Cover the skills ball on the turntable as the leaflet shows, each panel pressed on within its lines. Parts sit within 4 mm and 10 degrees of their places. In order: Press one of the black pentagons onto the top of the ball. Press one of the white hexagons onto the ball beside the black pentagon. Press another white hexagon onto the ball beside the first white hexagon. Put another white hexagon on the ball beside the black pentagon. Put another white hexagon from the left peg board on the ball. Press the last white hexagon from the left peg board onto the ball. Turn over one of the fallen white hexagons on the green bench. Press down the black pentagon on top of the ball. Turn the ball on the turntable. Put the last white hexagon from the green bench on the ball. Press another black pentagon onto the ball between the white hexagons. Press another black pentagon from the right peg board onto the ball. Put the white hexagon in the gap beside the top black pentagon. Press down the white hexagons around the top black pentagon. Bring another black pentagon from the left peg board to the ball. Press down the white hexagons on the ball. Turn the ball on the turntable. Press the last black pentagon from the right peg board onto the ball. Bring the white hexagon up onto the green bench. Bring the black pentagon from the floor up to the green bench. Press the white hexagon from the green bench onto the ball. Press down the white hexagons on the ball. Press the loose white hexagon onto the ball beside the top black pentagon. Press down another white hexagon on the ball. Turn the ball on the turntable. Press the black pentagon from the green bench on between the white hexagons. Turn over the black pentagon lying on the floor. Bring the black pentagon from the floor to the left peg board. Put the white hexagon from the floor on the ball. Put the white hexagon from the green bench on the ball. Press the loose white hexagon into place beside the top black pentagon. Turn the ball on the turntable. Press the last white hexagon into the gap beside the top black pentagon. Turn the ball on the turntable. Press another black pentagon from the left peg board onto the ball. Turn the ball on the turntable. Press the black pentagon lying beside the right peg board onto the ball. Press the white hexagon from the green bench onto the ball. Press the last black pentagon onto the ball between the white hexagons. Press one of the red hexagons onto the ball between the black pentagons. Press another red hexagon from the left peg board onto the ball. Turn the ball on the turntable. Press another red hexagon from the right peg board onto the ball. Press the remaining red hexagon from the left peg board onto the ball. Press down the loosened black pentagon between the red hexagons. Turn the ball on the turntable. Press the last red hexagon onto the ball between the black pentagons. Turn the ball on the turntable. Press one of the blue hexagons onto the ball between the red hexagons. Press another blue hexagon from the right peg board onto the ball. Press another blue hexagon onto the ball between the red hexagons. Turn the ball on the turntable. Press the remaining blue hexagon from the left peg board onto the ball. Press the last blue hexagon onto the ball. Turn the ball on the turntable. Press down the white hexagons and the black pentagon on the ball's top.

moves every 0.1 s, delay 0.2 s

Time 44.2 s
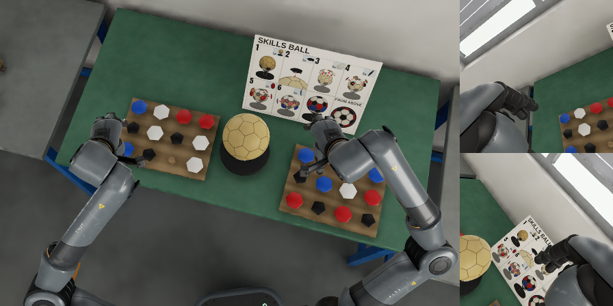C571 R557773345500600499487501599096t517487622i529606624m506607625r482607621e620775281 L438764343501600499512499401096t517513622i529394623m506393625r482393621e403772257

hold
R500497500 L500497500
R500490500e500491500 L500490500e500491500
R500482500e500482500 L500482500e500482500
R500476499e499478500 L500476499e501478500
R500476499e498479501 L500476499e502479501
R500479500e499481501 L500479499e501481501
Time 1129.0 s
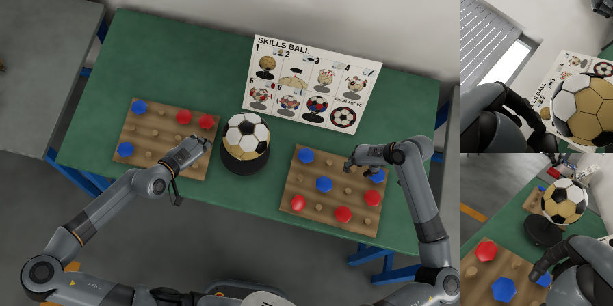C571 R603846352496599488406500534024t517518623i526574624m506544575r487540567e637809265 L483825365521580556428552453011t516472623i525434625m506455563r486457556e395780267

R517512499496505501500 L515497494504512506500t501491497i499510497e502517509
R518512499496505501500 L515498495504512507500t501494498i499507498e501518510
R518512499496505501500 L515499495503512507500e502516512
R517514498496505502500 L514499496503512506500
R517514498496505502500 L513500497503512506500
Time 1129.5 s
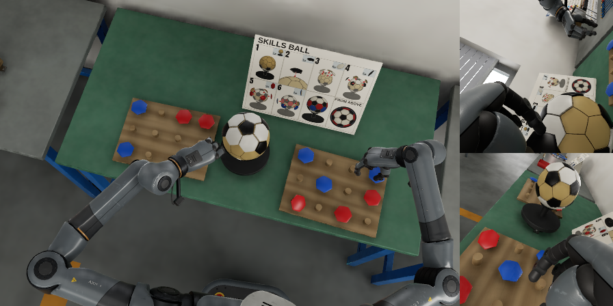C571 R613852351492598481410501543024t517518623i526574624m506544575r487540567e637810265 L492823362524579557414544475011t516473623i525434625m506455563r486457556e395791271

R517513497496506501500 L512500497503512506500
R516514497495506501500 L511501497504512507500
R515516497495506501500 L511502497504512507500
R513516497495507502500 L511503499503511506500
R512517496495508502500 L510504500503511506500
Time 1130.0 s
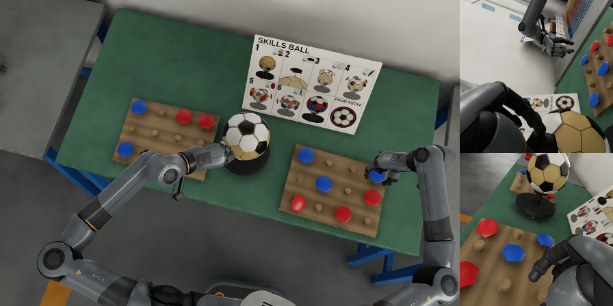C571 R622860349486596474415502552024t517518623i526574624m506544575r487540567e637812265 L499823360527578556406533499011t516473623i525434625m506455563r486457556e397798278

R511518495495508502500 L509504500504512507500
R508518494495506502500 L507504500503511506500
R505516494496505501500 L506505500502509505500
R501513494497504500500 L506506502502507504500
R499510495 L506508503502506503500
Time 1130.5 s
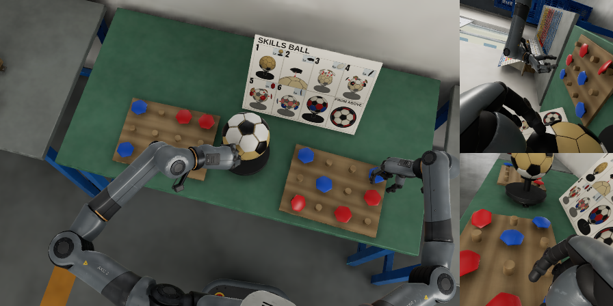C571 R628869347479592467422504563024t517518623i526574624m506544575r487540567e635815266 L504826360530578555405521522011t516473623i525434625m506455563r486457556e402803285

R499507496 L505508503501504502500
R499505497500500501500 L503507502501502502500
R499503499 L501504501
hold
L500500500
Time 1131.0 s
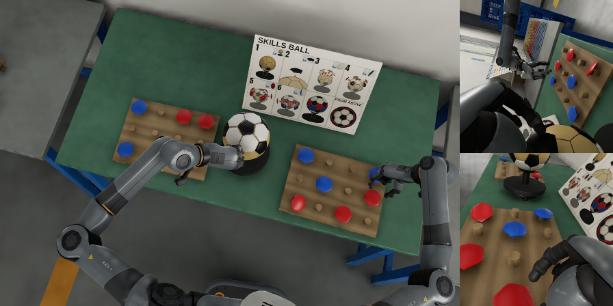C571 R628874344477591466425506566024t517518623i526574624m506544575r487540567e636817264 L507830361531578555406515532011t516473623i525434625m506455563r486457556e405806290

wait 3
R500499500
hold
R500499499
hold
hold
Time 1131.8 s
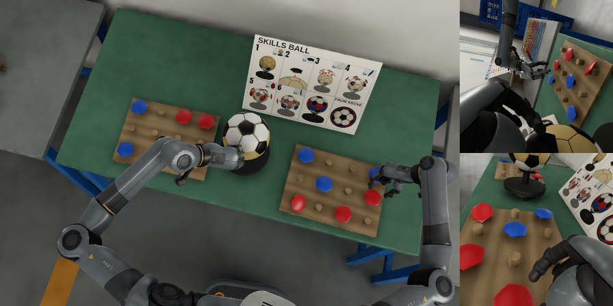C571 R628875344476591466425505566024t517518623i526574624m506544575r487540567e635817264 L507830361531578555406514532011t516473623i525434625m506455563r486457556e405806290

R496504497 L501504501496498500500
R492509493 L502509503492496501500
R492511492 L502511504491496502500t502495499i500505498
R494509494 L502509503493497502500m500500501r500500501
R497507496 L501506502496498501500t501496499
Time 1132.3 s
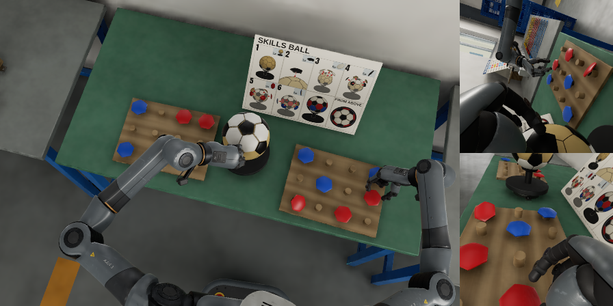C571 R626877342477591466425505565024t517518623i526574624m506544575r487540567e636818262 L508833362528582550405516527011t516473623i525434625m506455563r486457556e406806291

R499506499 L501503502t501494499
R500505500 Li500506499
R500504500 Lt501493499m500500499
Lr500500499
hold
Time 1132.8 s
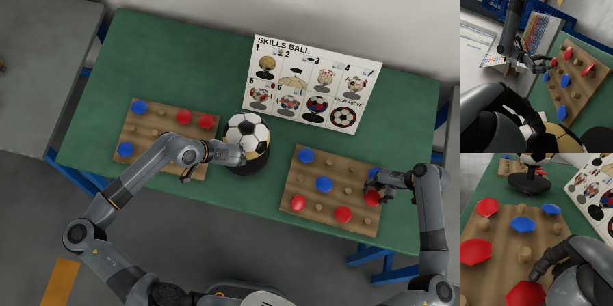C571 R625880341476591466425505566024t517518623i526574624m506544575r487540567e636819260 L509835363526585546404516524012t516473623i525434624m506455564r486457557e408807293

R500501500t500503500i500499500 Lt501495499
Rt500505500i500496500 Li499505499
Lt501496499m500500501r500500501
Li500504499
Rt500505500i500497500m500500499 Lt501497499m500500502r500500502
Rt500511498i499490498m500500497r500500498 Li500503499m500500502r500501502
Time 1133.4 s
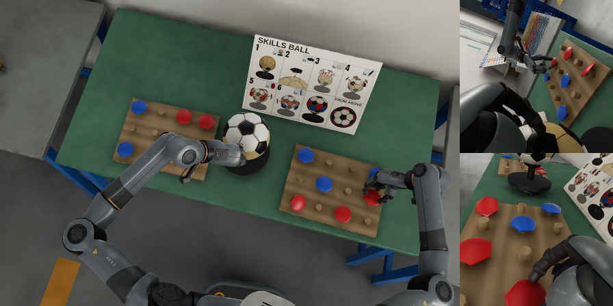C571 R625881341476591466425505566021t517520624i526572625m506544575r487540567e636820260 L509835363526585546404516524011t516473623i525434625m506455564r486457557e408807293

Rt501518496i499484496r500500497 Lm500500502
Rt501518495i499483495m500500497
Rm500500497r500500497 Lt501496499i500504499
Rt502517496m500500497r500500497 Lt501495499i500505498
Ri499483496m500500497 Lm500500499r500499499
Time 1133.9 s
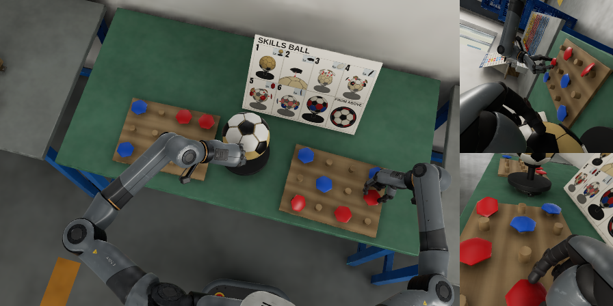C571 R625881341476591466425505566019t516522623i526572625m506544572r487540564e636820260 L508835363526585546404516524011t516473623i525434625m506455566r487458559e408807293

Rm500500497r500500497 Li500506499m500500498
Lt501494499r500499498
Rt502516496i499485496m500500497r500500497 Lm500500498
Rt502515497i499486496m500500497 L500501501500499500500
Rt502514497i499487497m500500497r500501498 L500501501501499501500t501495499
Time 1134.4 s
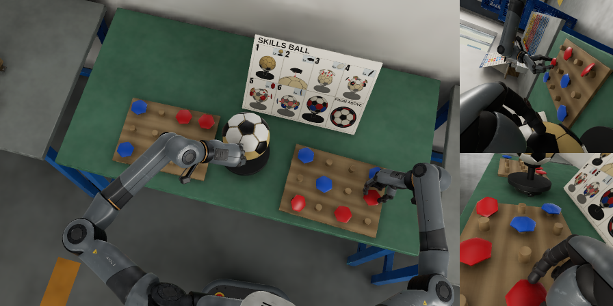C571 R625881341476591466425505566020t516522623i526572625m506544567r487540560e636820260 L508835363526585546404516524011t516473623i525434625m506455565r486457557e408807293

Rt501513497m500501498 L501501501t501496499i500504498
Ri499488497r500501499 L501501501i500503499m500500501r500500501
Rr500501499 L501502502t501497500m500500502r500501502
L501502502t501495499i500505499
L501501502
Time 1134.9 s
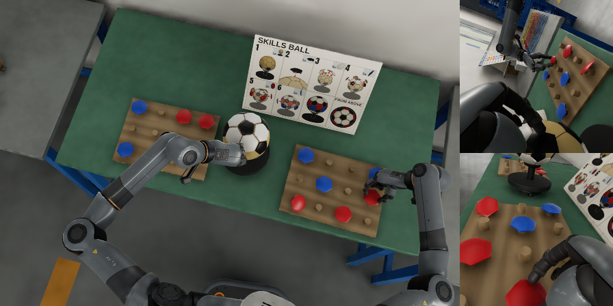C571 R625881341476591466425505566020t516522623i526572625m506545564r487541557e636820260 L509836363525585547404515523011t516473623i525434625m506455564r486457557e408807294

L501501502r500500499
L501501502m500500499
L501501502
hold
Lt501494498i499506498r500499500
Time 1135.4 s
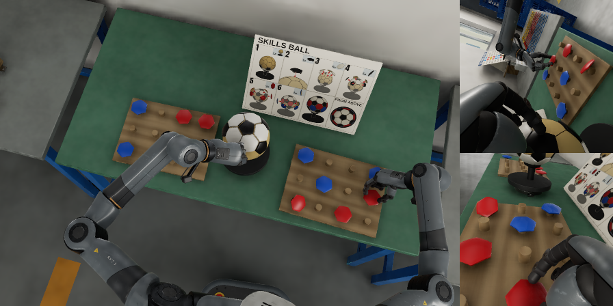C571 R625881341476591466425505566020t516522623i526572625m506545564r487542557e636820260 L509836364525585547404515524011t516473623i525434625m506455565r487458558e409807294

Lt501492498i499508498m500500499r500499499
Lt501491498i499509497
L501501501501499499500t501488498i499511497
L500501500506499497500t501491498i499508497
L499502499513500494500t501494499i499505499
L499503498516500492500t501496499i500504499
R500501500500500499500 L500502498516499492500t501497499i500502499m500500501r500501501
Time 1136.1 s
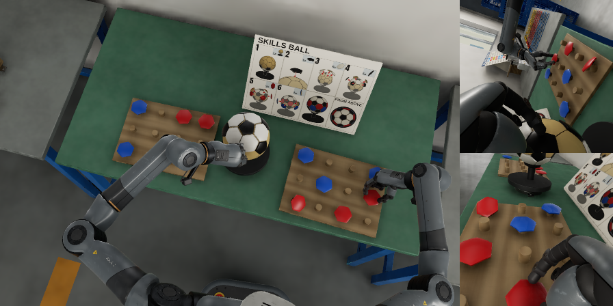C571 R625881341476591466425505566020t516522623i526572625m506545564r487542557e636820260 L509837364527581552404516524011t516473623i525435624m506455564r486457557e408808293

L500501499510499495500t501498500i500502500m500500503r500501503
Rt502511498i499489497r500501500 Lt501499500i500501500m500501504r500501504
Rt502507499i500493499 Li500501500m500501504
Rt502506499i500494499 Lt500499500m500500503r500501503
Rt501509498i499491498 Lt500499500i500499500m500500503
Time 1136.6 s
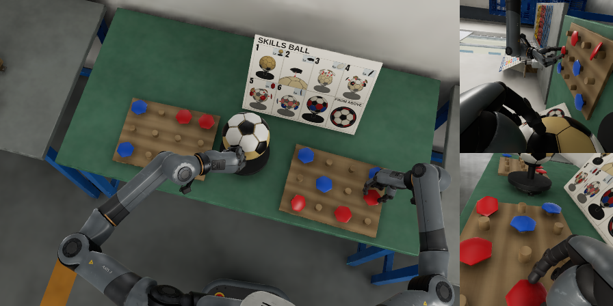C571 R625881341477591466425506566020t516522623i526572625m506545564r486543557e636819260 L509837364533567566406521526012t517474624i525435625m506456567r487458560e404813285

Rt501508499i499493498 L501501501t500499500m500500503r500501503
Rt501506499i500494499 Lt500501500i500498501m500500504r500501504
Lm500500504r500500504
Rt501507499i499493499 Li500497501r500500503
Rt501508499i499492499 Lt500501500m500500502
Rt501510498i499490498 Li500496500
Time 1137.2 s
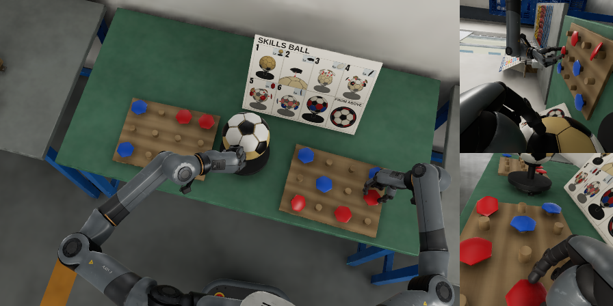C571 R625881341477591466425506566020t516522623i526572625m506545564r486543557e636819260 L509837364533567566406521526012t517474624i525435625m506456573r487460565e404813285

Rt501512498i499488497
Rt502513497i499487496 L501502502t500501500
L501502503
Rt502514497 L501502503
Rt501510498i499490498 L502503504
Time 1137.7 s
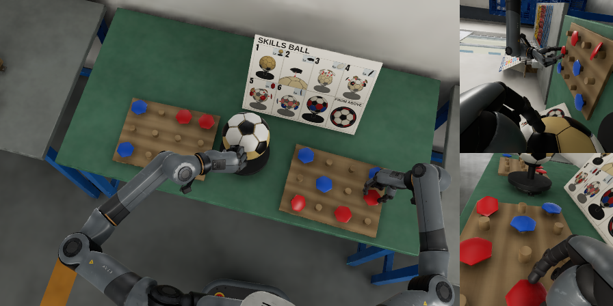C571 R625881341477591466425506566020t516522623i526572625m506545564r486543557e636819260 L509837364533567566406521526014t517475624i525431625m506456575r487460567e404813285

Rt501507499i499493499 L502503505t499500500
L502504505t500499500m500500499r500500499
L502504505500501500500
hold
Lm500500499r500500499
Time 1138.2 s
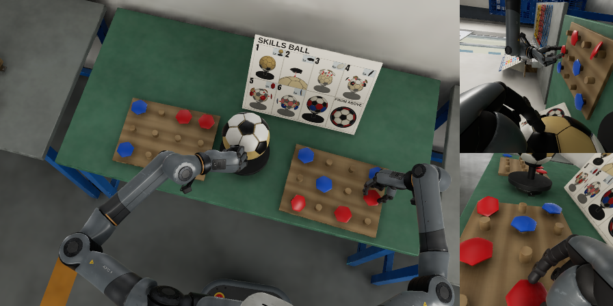C571 R625880341477591466425506566020t516522623i526572625m506545564r486543557e636820260 L509837364533567566406521526015t517475623i526431625m506456574r487460566e405814285

hold
Rt502506499i500494499
L501503503
Rt501506499 L500502501
L500501500500500500500
Rt500508498i499493498 L500500499i500501500
Rt501510498i500491498 L500500498
